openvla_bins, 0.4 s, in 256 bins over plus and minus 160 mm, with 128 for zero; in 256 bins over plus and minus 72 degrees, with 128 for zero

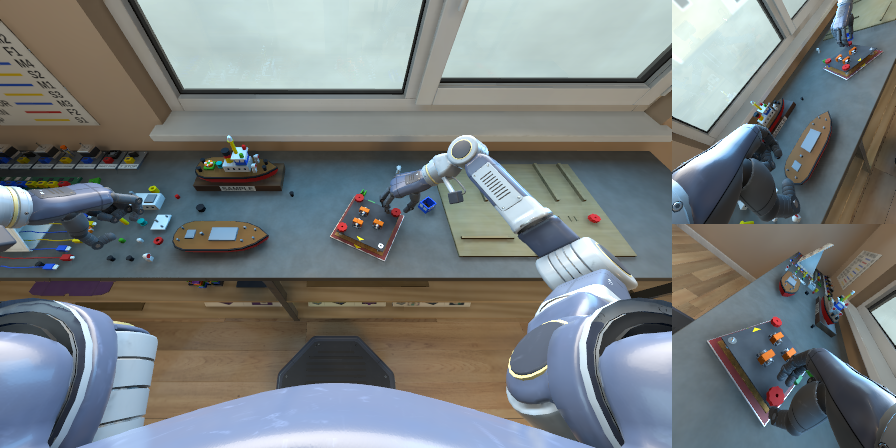R 185 -46 704, 0 54 84, -100 -8 5, 37, tips 15 21 124, 24 73 125, 6 73 125, -10 41 66, -21 40 59. L -420 11 467, 1 54 84, -48 74 -47, 21, tips 17 -22 107, 17 -72 108, 6 -43 74, -10 -40 66, -21 -39 60. Base. Head 0 57. Camera 632, 0 -54 -84

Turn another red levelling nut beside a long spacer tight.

129 130 130 128 126 126 100 128 128 128 128 128 128 128 128 128 128 128 128 128 127 129 128 128 128 128 128 128 55 128 128 128 128 128 128 128 128 128 128 128 128 128 128 128 128 128 128 128 128
